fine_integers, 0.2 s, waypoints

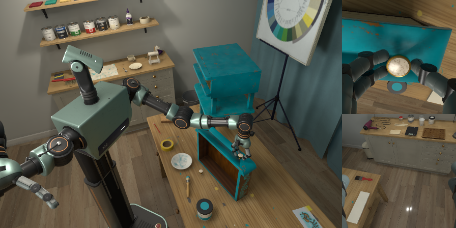R 365 -518 861, 77 -39 -50, -47 -88 -4, 126, tips 0 -75 146, 12 74 147, -12 74 147. L 669 323 336, 0 0 -100, 88 -48 0, 27, tips 0 23 146, 12 -21 147, -12 -21 146. Camera 809 -561 1324, -41 67 -62, 88 47 -9
36525,-51773,86081,24703,-6474,14429,12610,0,-7491,14558,1152,7367,14672,-1152,7368,14672,66892,32304,33554,26989,16058,-33,2683,0,2298,14559,1151,-2071,14651,-1152,-2119,14642

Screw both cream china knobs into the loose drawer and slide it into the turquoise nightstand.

36473,-51766,86105,24690,-6468,14449,12610,0,-7487,14560,1152,7360,14675,-1151,7360,14675,66867,32298,33460,30046,8900,-30,959,0,1498,14259,1151,-1671,14451,-1151,-1719,14442
